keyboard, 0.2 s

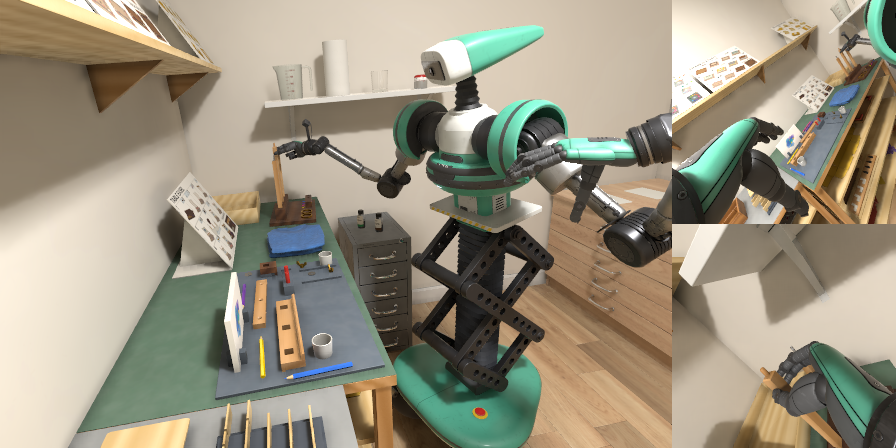R -277 264 1698, -97 26 -3, -4 -5 100, 12, tips 16 34 124, 23 62 125, 6 61 125, -10 42 57, -20 38 54. L 334 205 627, -43 87 24, 76 49 -43, 96, tips 15 12 123, 21 -106 124, 4 -106 125, -13 -107 122, -28 -104 102. Base. Camera 1315, -3 34 94, 100 8 0

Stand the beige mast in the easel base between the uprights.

R> f4 x12
